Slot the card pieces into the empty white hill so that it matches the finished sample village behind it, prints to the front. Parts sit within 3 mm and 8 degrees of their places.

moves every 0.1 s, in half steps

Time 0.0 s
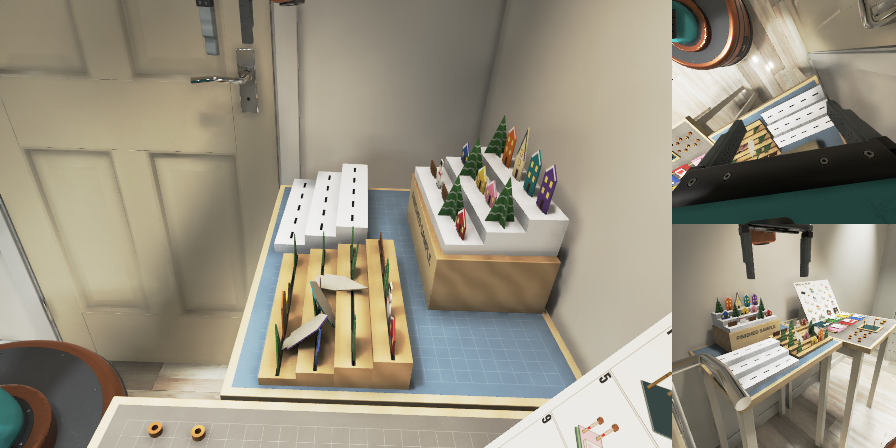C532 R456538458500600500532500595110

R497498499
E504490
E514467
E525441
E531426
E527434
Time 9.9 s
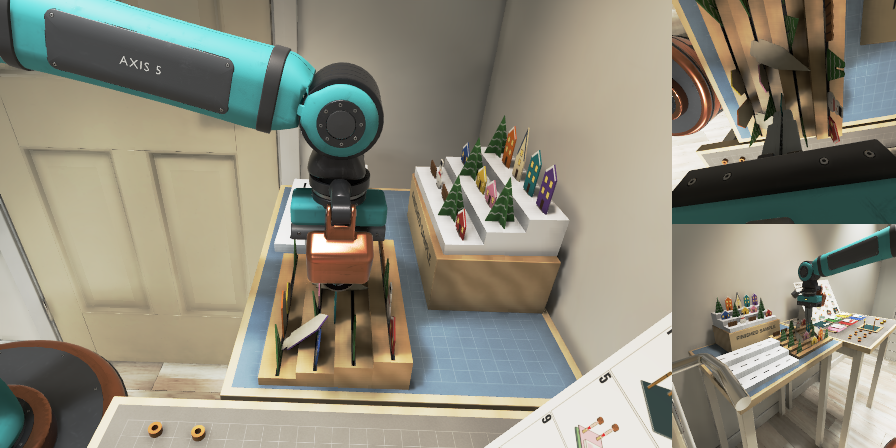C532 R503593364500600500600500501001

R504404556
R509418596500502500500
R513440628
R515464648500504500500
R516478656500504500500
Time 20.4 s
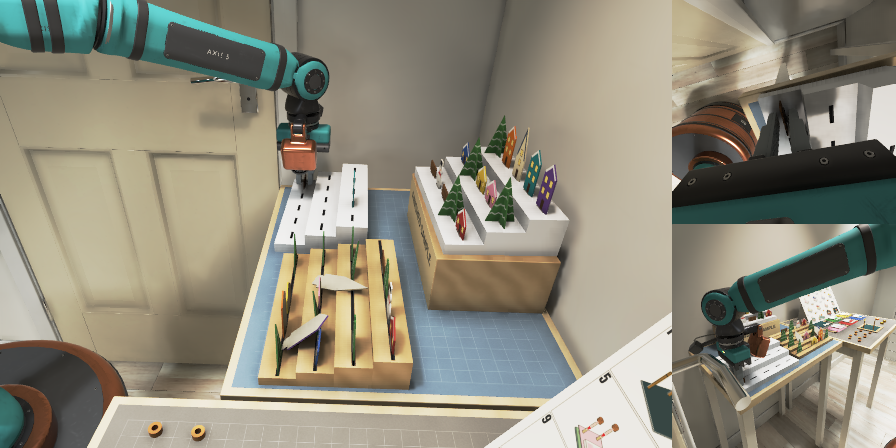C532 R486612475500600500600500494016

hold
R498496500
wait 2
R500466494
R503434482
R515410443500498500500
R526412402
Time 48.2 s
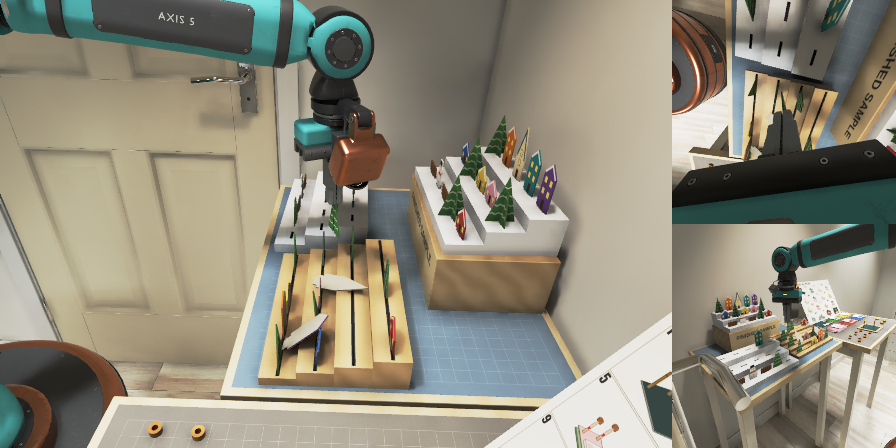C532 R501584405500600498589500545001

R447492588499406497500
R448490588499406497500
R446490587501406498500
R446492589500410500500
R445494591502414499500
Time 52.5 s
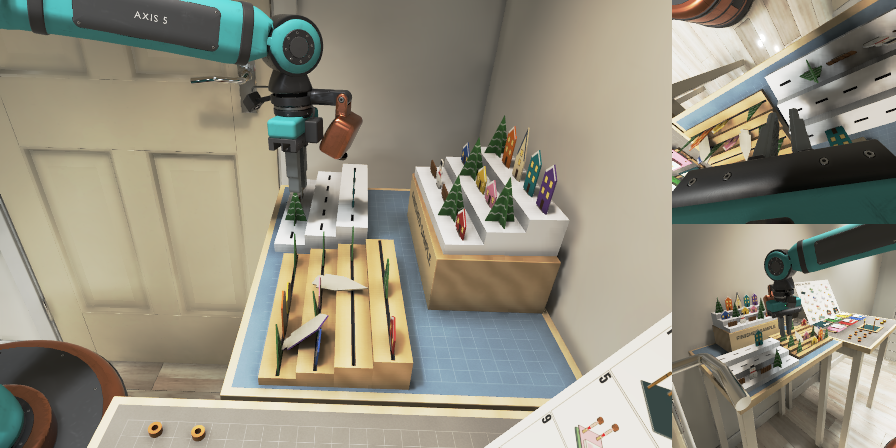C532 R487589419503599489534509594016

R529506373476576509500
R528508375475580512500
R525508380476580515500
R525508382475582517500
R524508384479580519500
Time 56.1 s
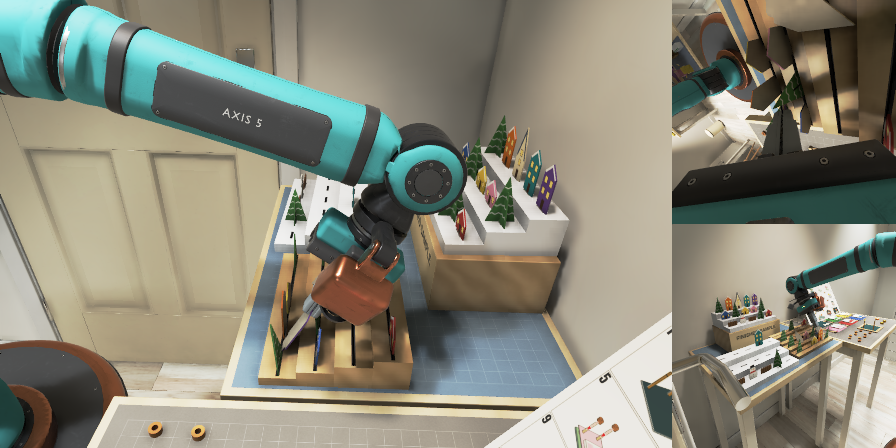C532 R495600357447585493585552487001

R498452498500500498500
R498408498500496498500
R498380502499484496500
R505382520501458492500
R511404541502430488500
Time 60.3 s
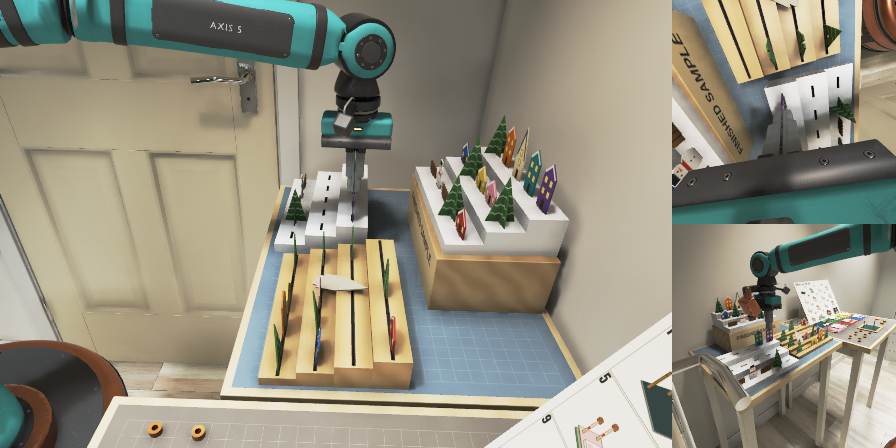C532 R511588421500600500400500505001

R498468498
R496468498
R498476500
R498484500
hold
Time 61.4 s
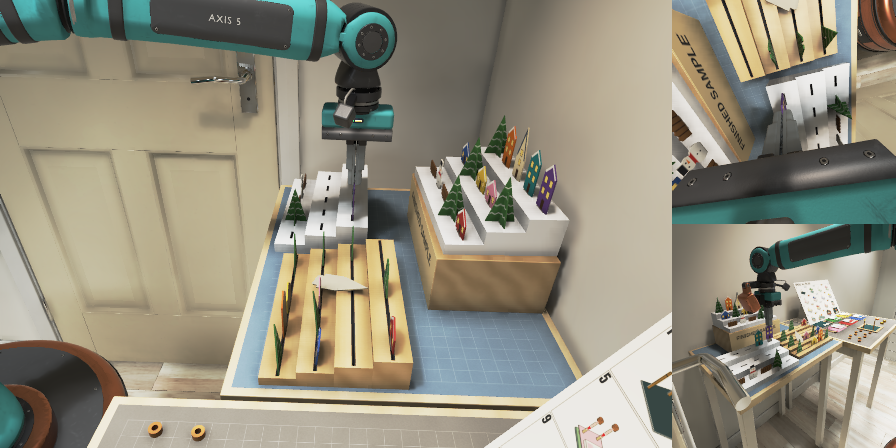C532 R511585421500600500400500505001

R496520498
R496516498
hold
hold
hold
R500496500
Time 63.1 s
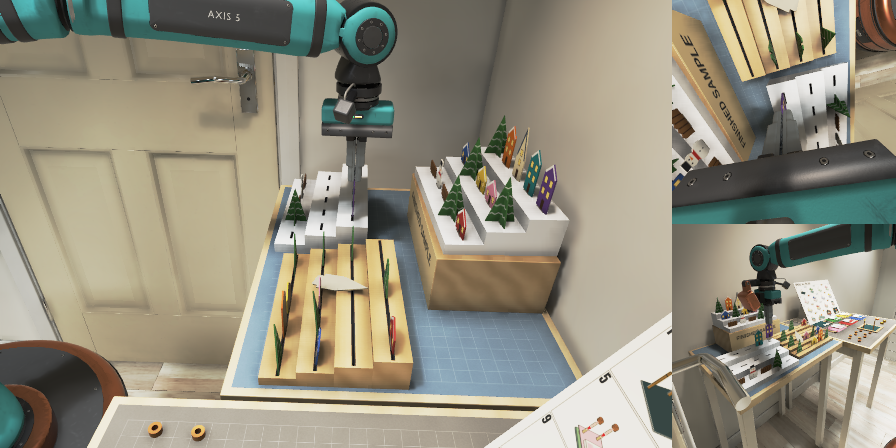C532 R511584421500600500400500505001

R498524498
R498524500
R496518500
R496514500
R498508498
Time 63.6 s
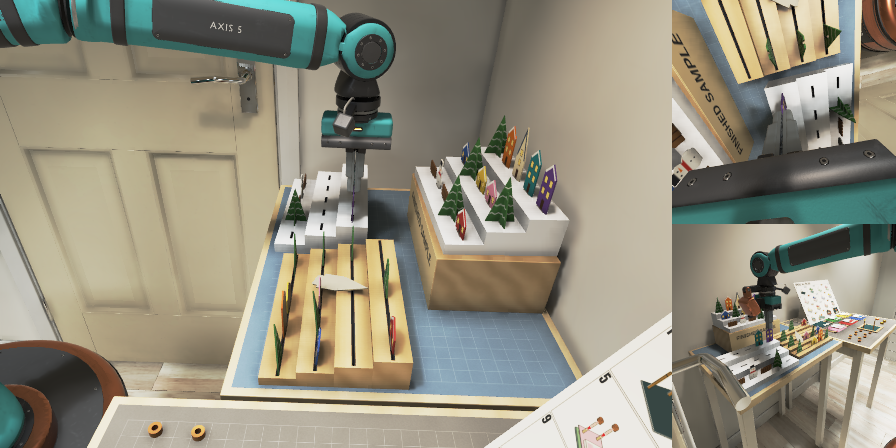C532 R511588421500600500400500505001

R498502498
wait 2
R498496498
R498488498
R498478498
R498468498
R498468498
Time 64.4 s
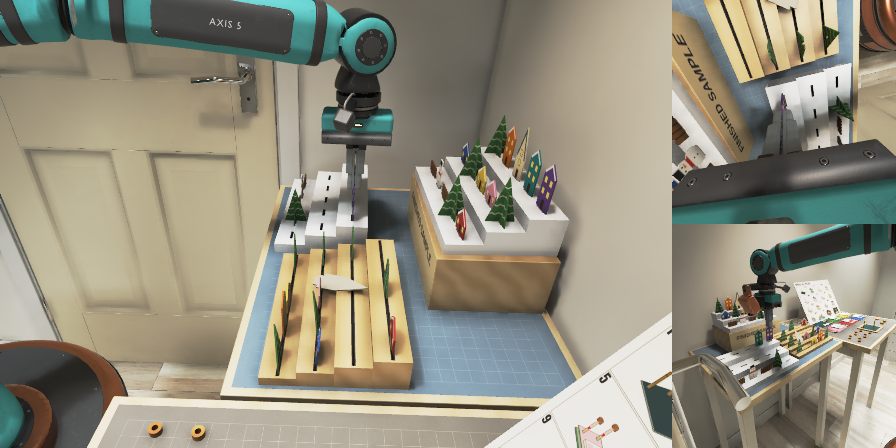C532 R511586421500600500400500505001

R498474500
R498484500
hold
hold
hold
R498506498
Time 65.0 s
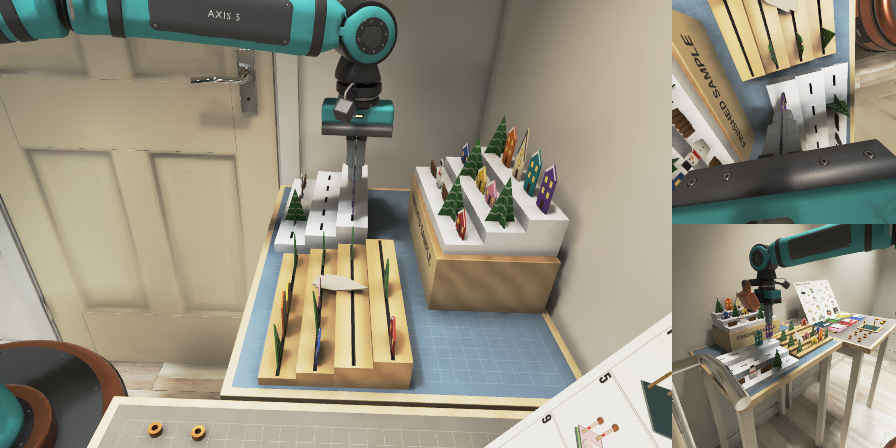C532 R511583421500600500400500505001

R498514498
R498522498
R498522498
R498518498
R498514498
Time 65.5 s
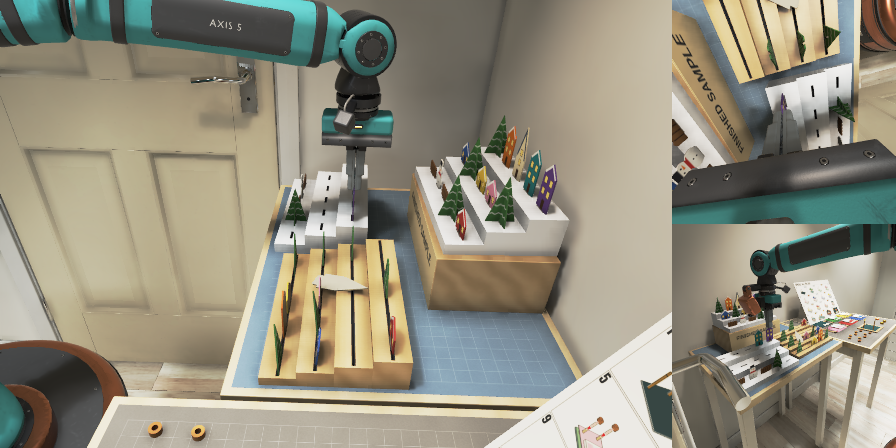C532 R511587421500600500400500505001

hold
R496502500
hold
hold
R498500500500500500515
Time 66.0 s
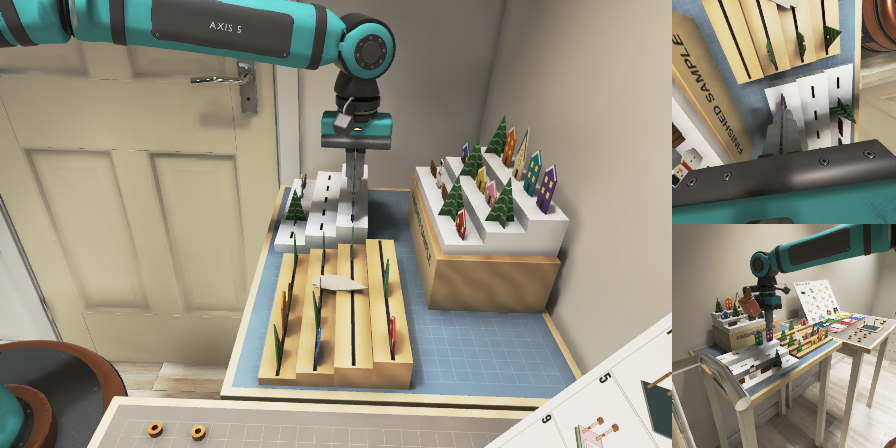C532 R511588421500600500400500505001

hold
hold
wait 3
R496474494
R493454486
R483450453
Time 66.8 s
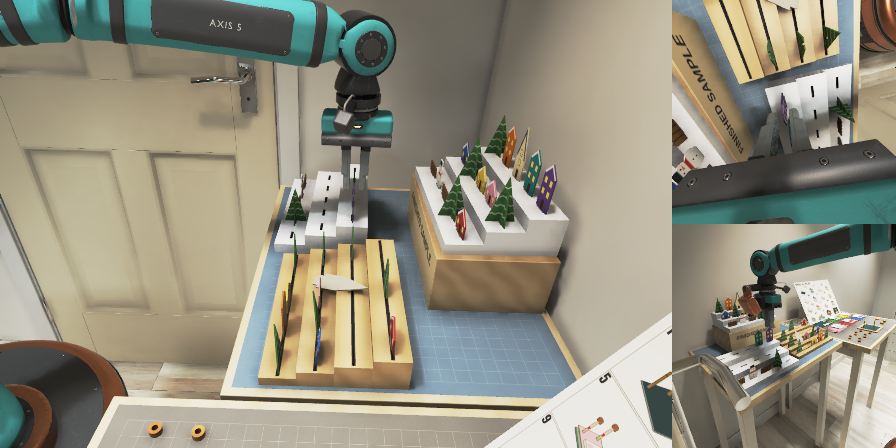C532 R511586420500600500400500505016

R473468415
R464494380502498500500
R459514362500496500500
R454526354500496500500
R454536354498496500500
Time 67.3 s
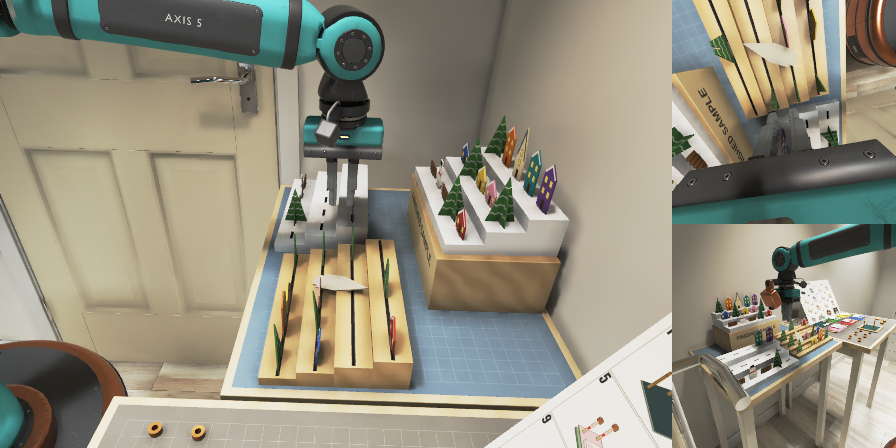C532 R504584398500600500400500504016

R459548367500496500500
R464558385
R476560423
R485550454498498500500
R492530482
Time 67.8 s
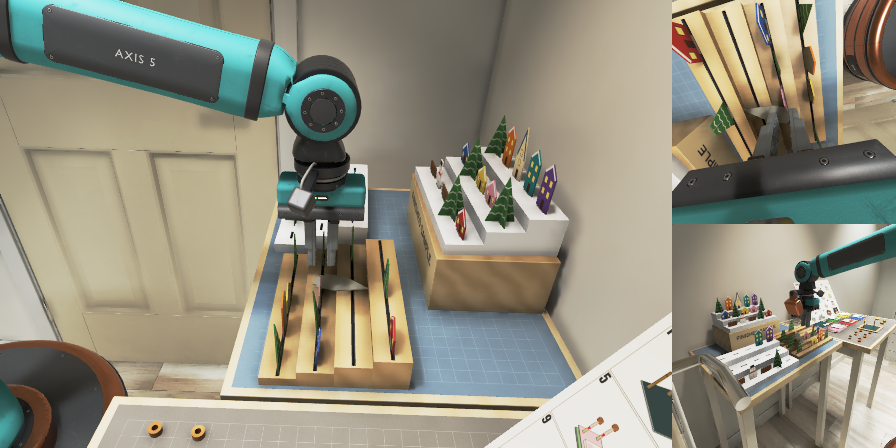C532 R498596376500600501400500502016

hold
hold
hold
R498518498
R500538498
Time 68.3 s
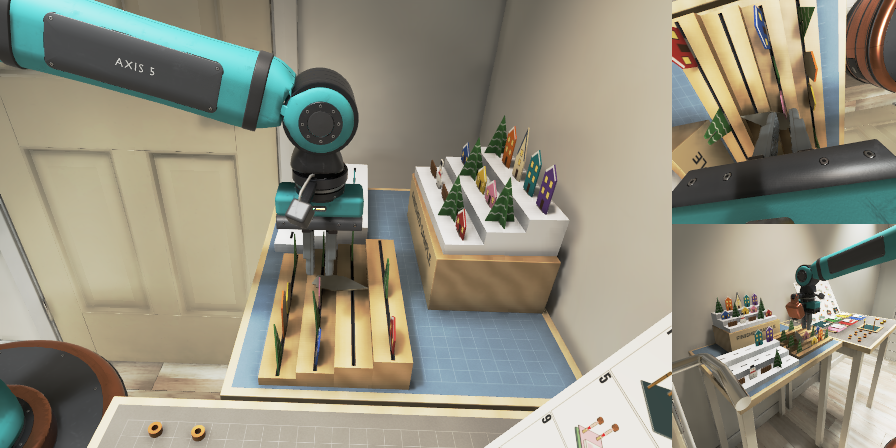C532 R498599376500600500400500501016

R500550498
R500544500
R498526500
hold
hold
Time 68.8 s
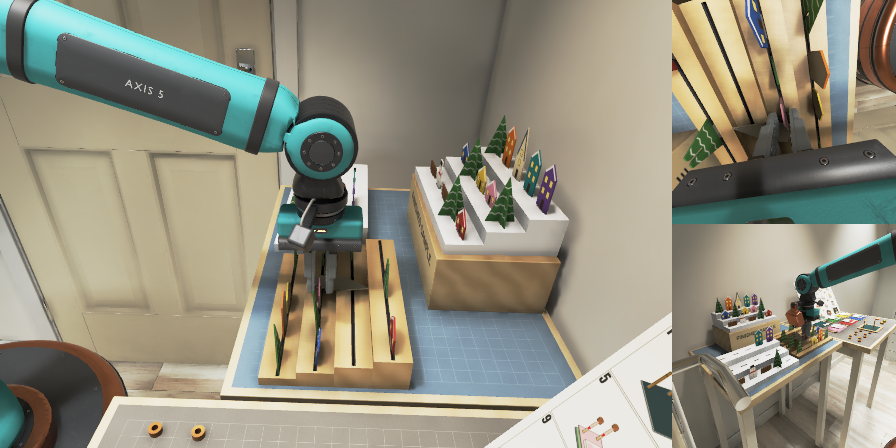C532 R498606376500600500400500501016

hold
R498498498500500500484
hold
hold
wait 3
R498472500
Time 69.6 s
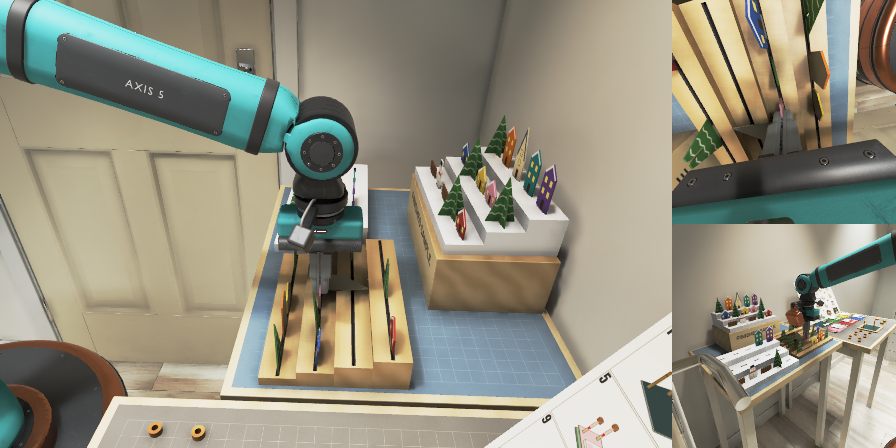C532 R498606376500600500400500501001

R498444502
R498408516
R496392536
R497404580
R498432622500502500500
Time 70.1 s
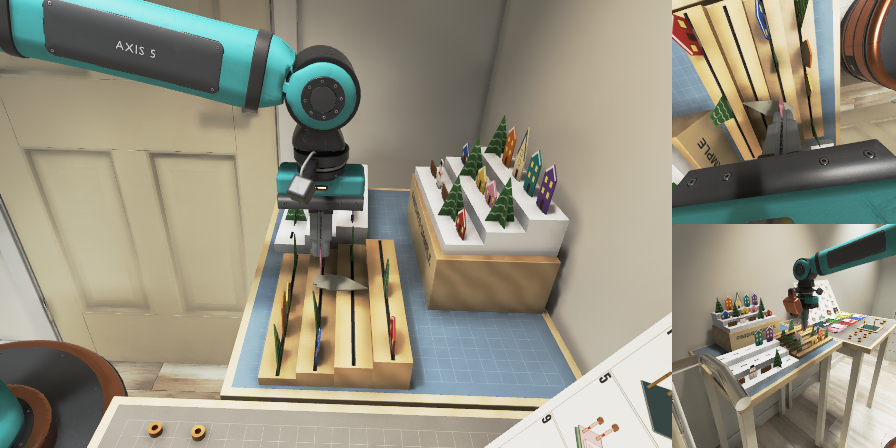C532 R498590381500600500400500501001

R498468656500504500500
R499492668
R498506672502504500500
R497516670502504500500
R497530660502504500500
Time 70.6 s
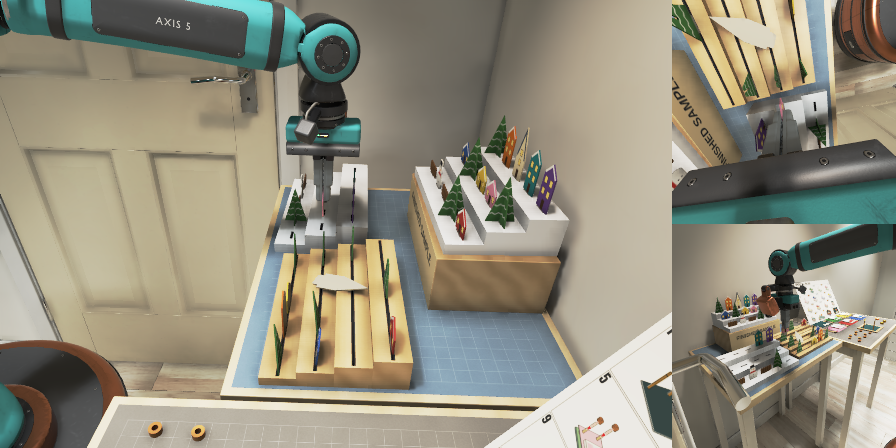C532 R498588415500600499400500504001

R496544642
R497552600502502500500
R499550560
R497534524
hold
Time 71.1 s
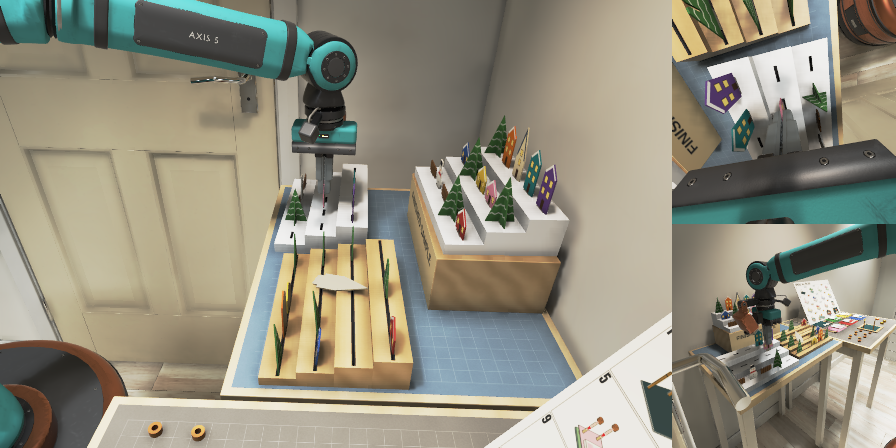C532 R498597435500600500400500506001

hold
hold
hold
R500508500
R500516500
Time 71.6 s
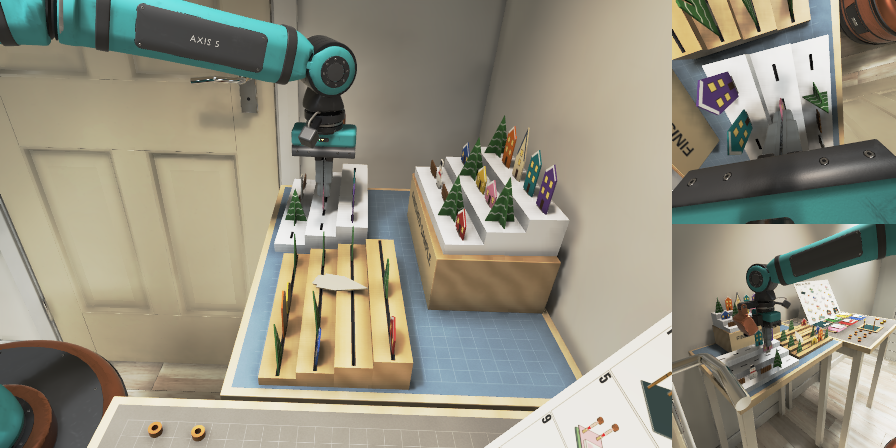C532 R498599435500600500400500505001

R500524500
R498524498
R498520498
R498518498
hold
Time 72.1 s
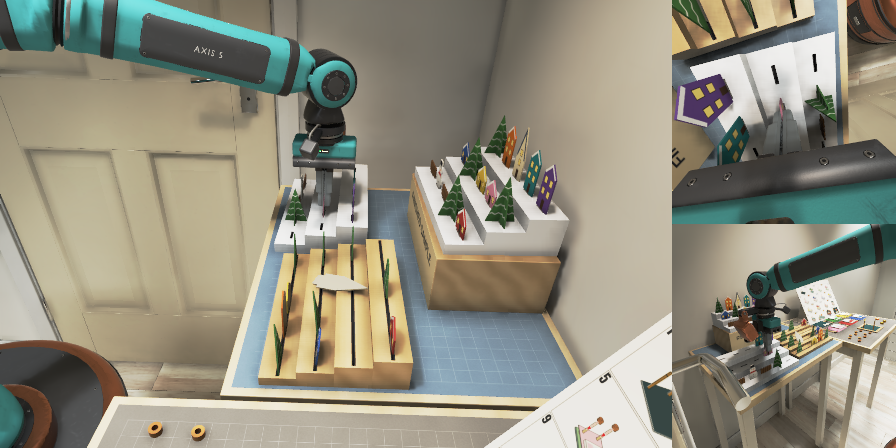C532 R498603435500600500400500505001

hold
hold
R498498498500500500515
hold
hold
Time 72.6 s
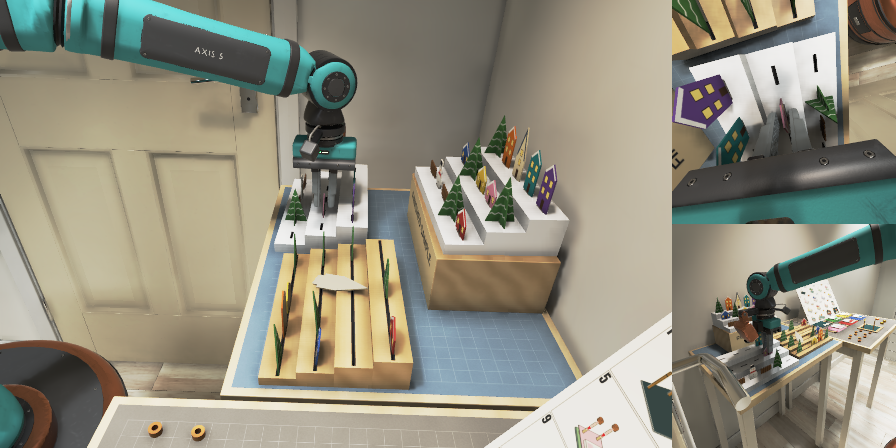C532 R498604435500600500400500505016

hold
hold
R498498500
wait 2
R498472498
R498444494
R503414476
R509406449
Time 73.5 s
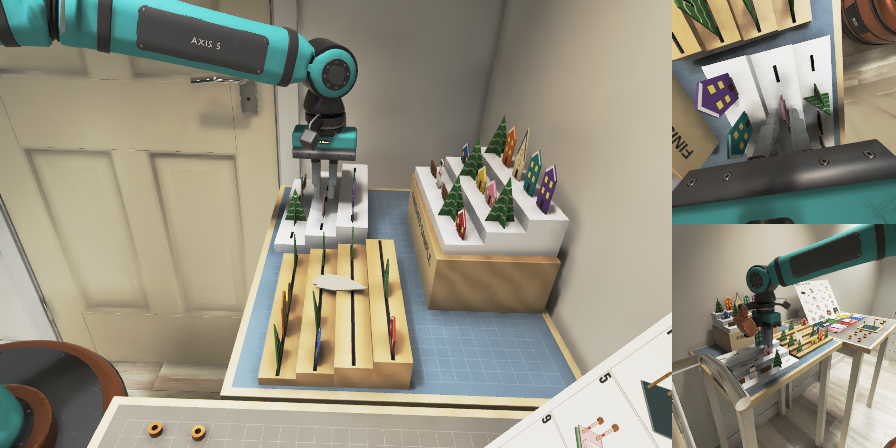C532 R498597434500600500400500505016

R523420411
R531444376
R538472354500498500500
R540486346
R540496344
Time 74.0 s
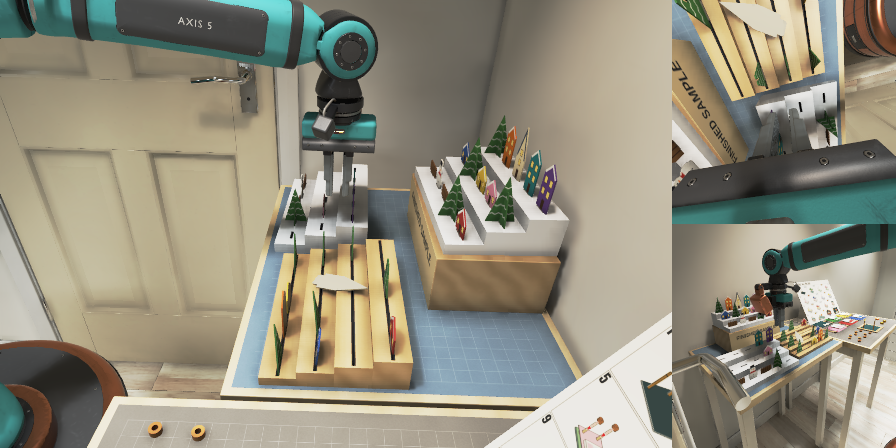C532 R504586414500600501400500505016

R541500344498498498500
R541504342
R539504342498498498500
R540506342498498500500
R540506344
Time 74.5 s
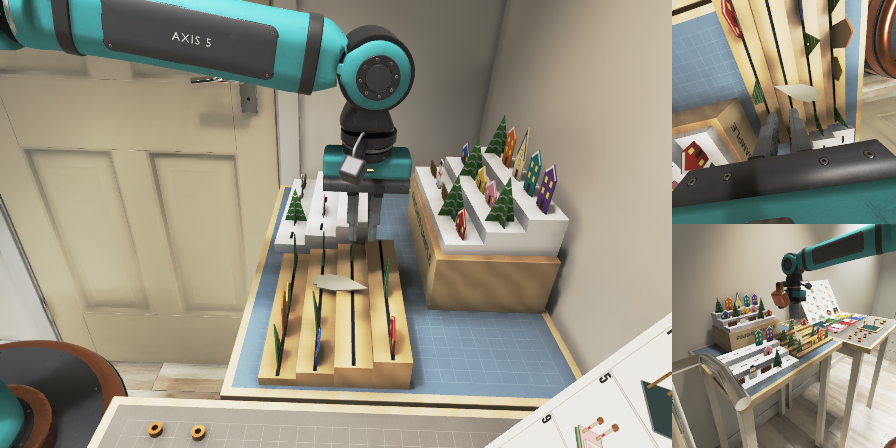C532 R513587378500600501400500503016

R539506347498498500500
R538510357
R529518385
R520524421
R509522458
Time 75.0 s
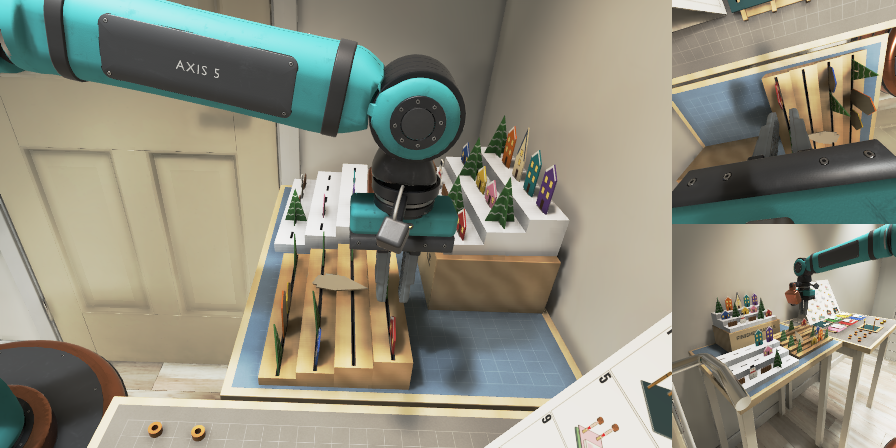C532 R520589353500600501400500503016

hold
hold
hold
hold
R498518500
R498538500
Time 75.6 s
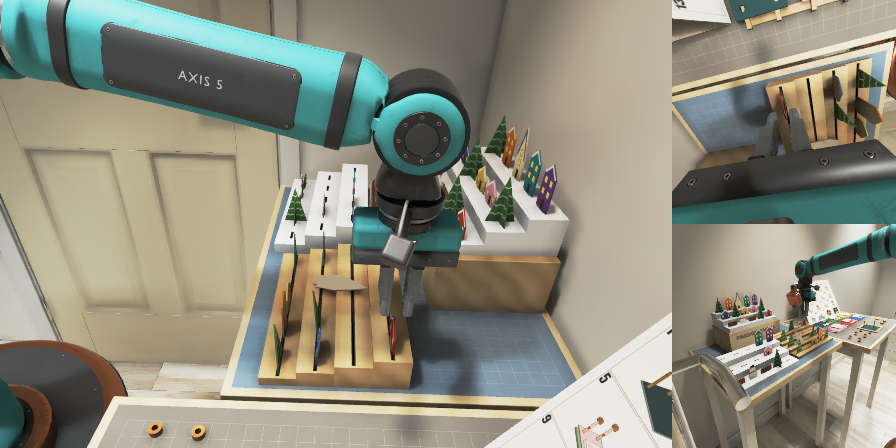C532 R521592349500600500400500503016

R498548500
R498542500
R498526500
hold
hold
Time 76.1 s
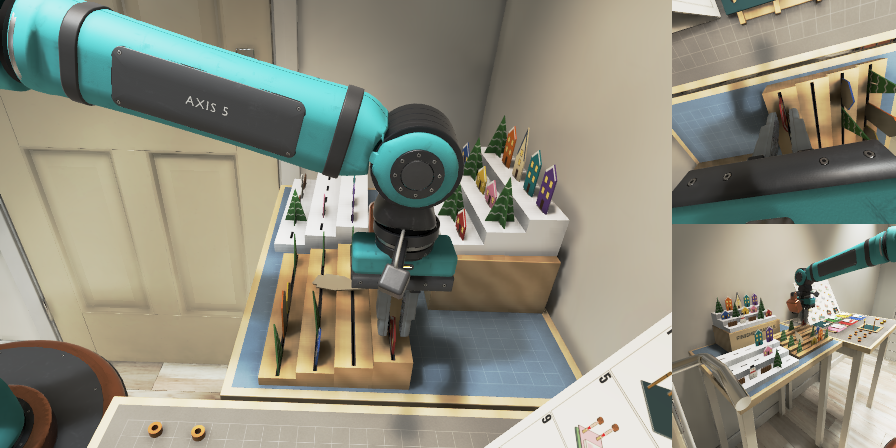C532 R521601349500600500400500503016

hold
R498496498500498500484
hold
hold
R498498500
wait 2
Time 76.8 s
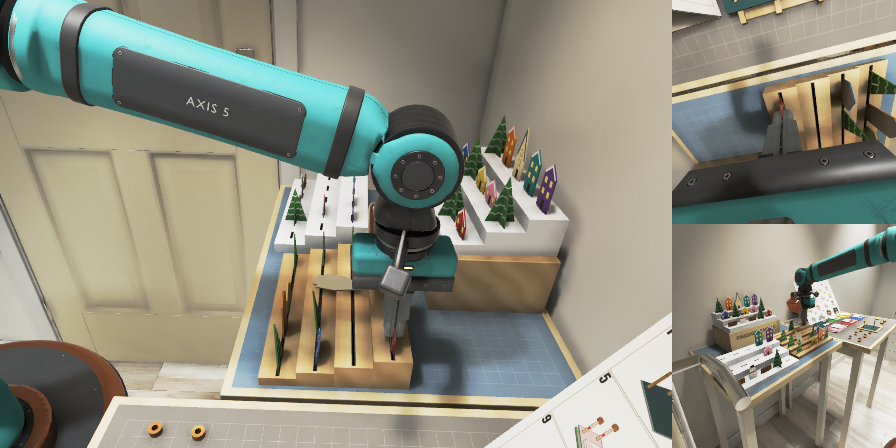C532 R521601349500600500400500502001

R498472500
R496444504
R484418524
R469412553500502498500
R451430589
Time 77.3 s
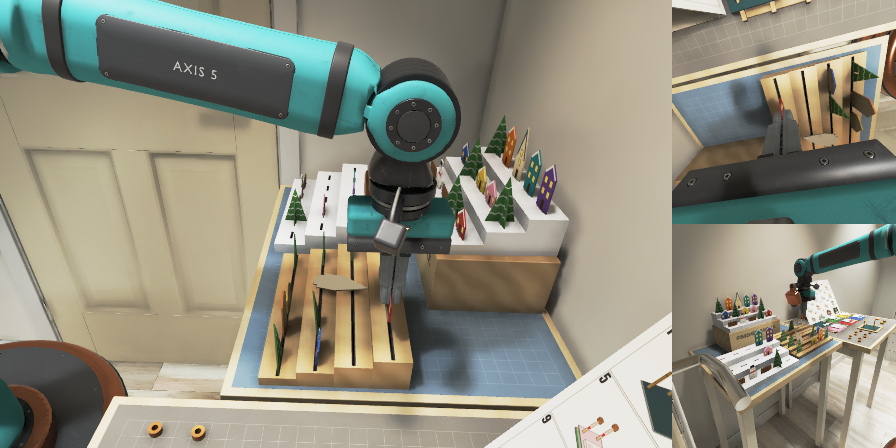C532 R519588354500600500400500502001

R436454617
R427484636500502500500
R424500642
R424508642502502502500
R424512642502502502500
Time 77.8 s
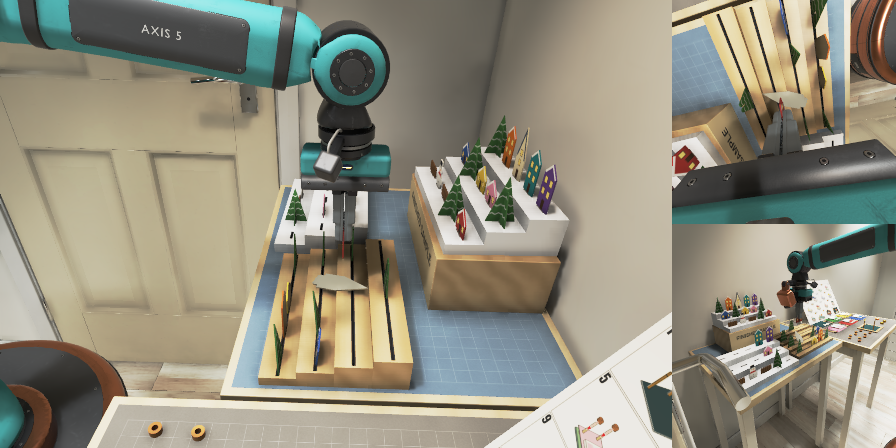C532 R506586379501600499400501503001

R423512643
R423514643502502500500
R423518641
R426526639502502500500
R433546625502502500500
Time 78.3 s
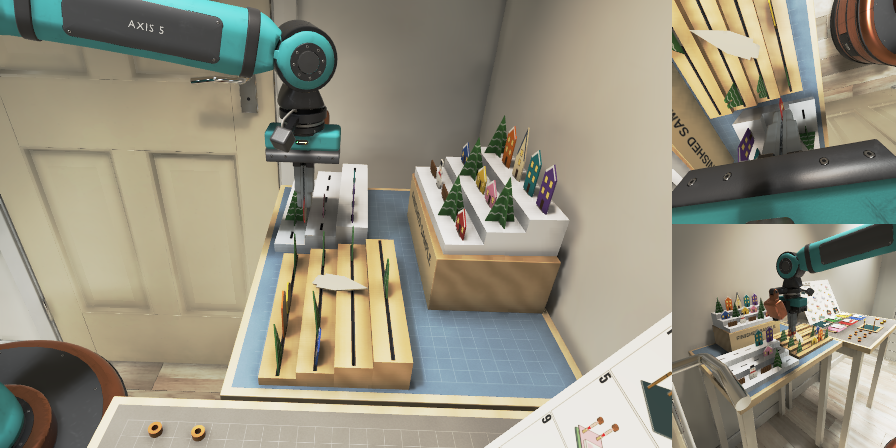C532 R489590412500600499400500505001

R443564605
R463574566502502500500
R480566531
R492544508
hold
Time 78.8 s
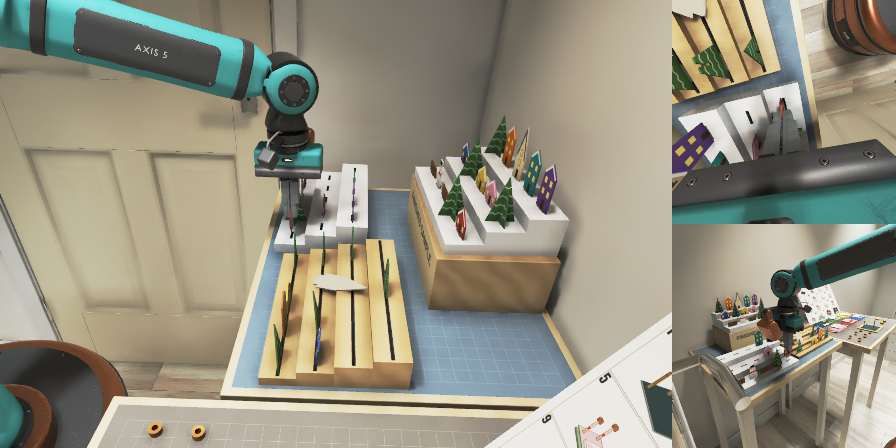C532 R483603423500600500400500506001

hold
hold
hold
R498508498
R498516500
R498524500
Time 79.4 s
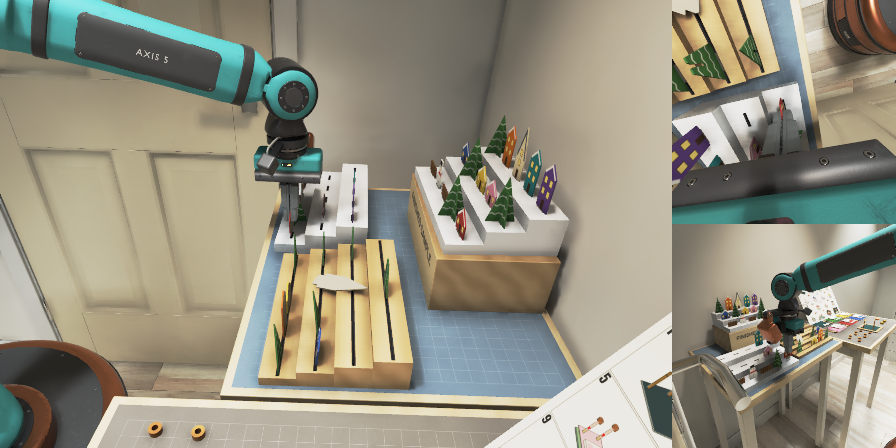C532 R483605423500600500400500506001

R500524500
R498520498
R498516498
hold
hold
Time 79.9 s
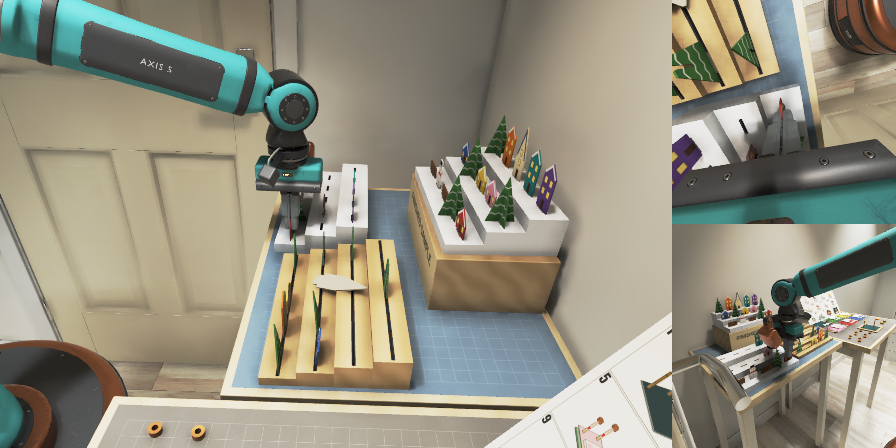C532 R483609423500600500400500506001

hold
R498498500500500500515
hold
hold
R498498498
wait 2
R498470498
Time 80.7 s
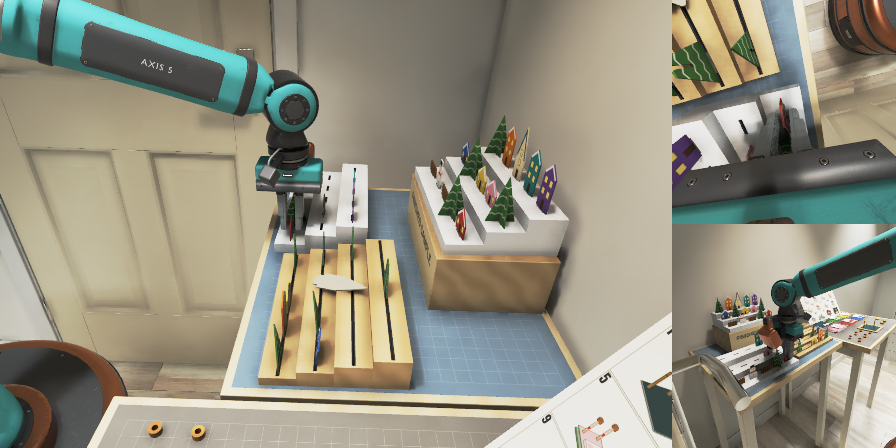C532 R483610423500600500400500506016

R500444494
R502422474
R509422443
R518438401500498500500
R527456366
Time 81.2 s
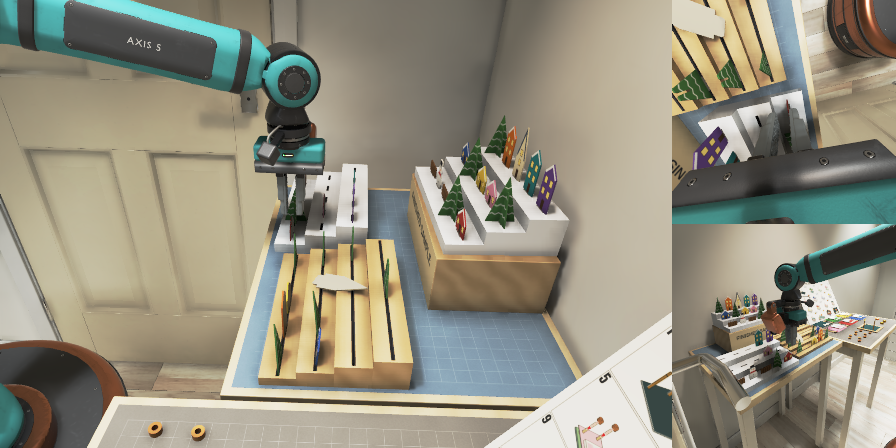C532 R484598418500600500400500506016

R530472344
R530480338500498500500
R530480336
R531482336498498500500
R531484335498498500500
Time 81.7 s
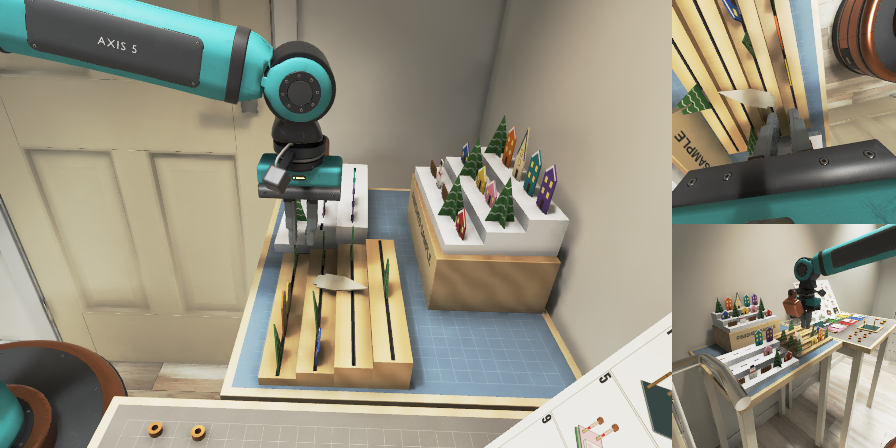C532 R492592383500600501400500504016

R532490337
R530504345498498500500
R525518361
R517534399
R510538440498498498500
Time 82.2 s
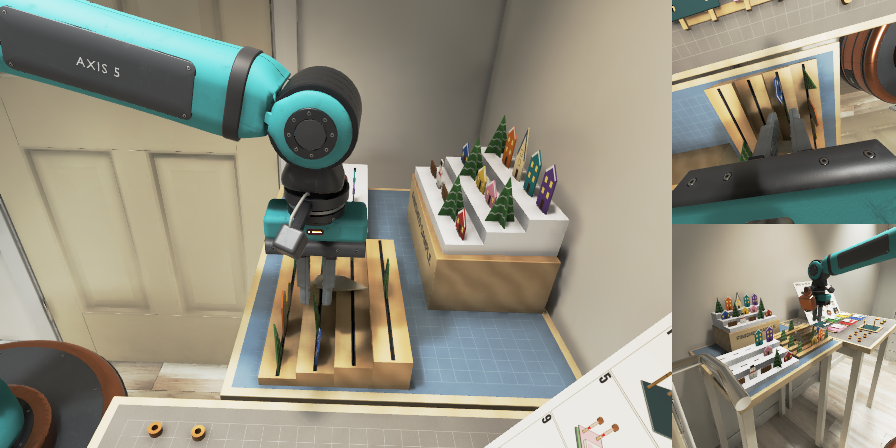C532 R498594353499600501400499503016

R503528474
hold
hold
hold
hold
R498520500
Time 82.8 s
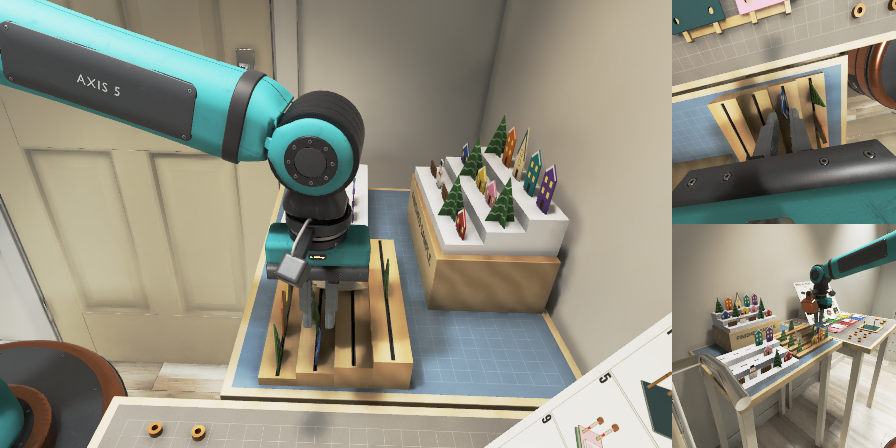C532 R498598349500600500400500502016

R496538500
R494550500
R492544500
R492526500
R496512500
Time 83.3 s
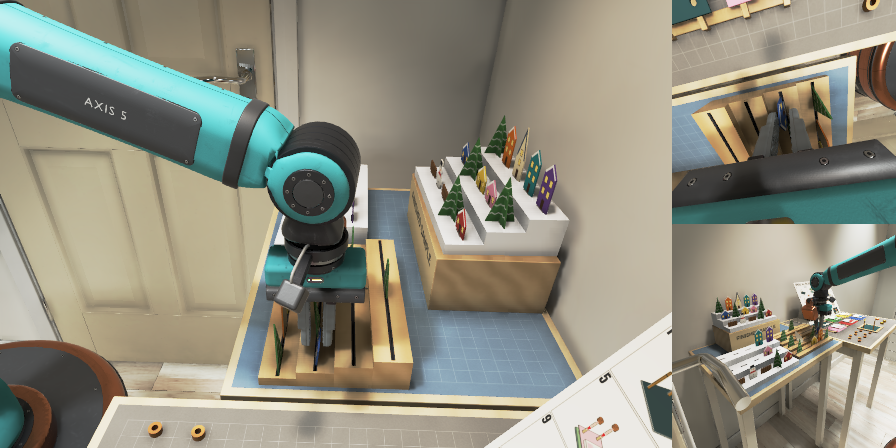C532 R497606350500600500400500502016

hold
hold
R498498500500500500484
hold
hold
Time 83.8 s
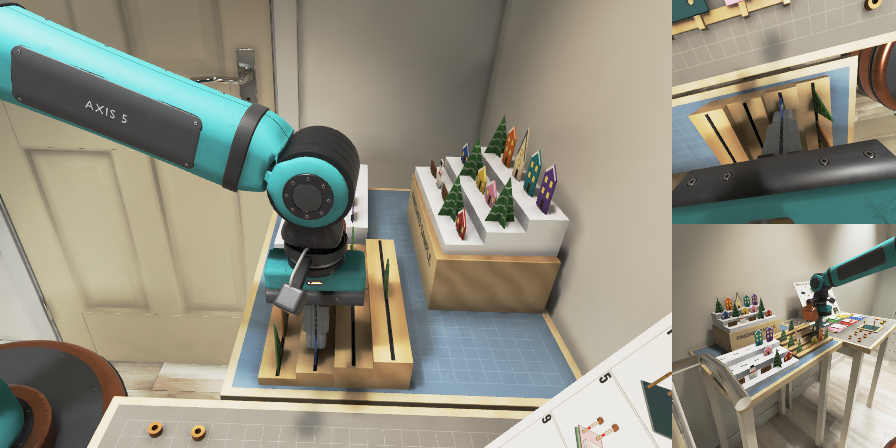C532 R497607350500600500400500502001

hold
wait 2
R498472500
R498444502
R498408512
R499390532
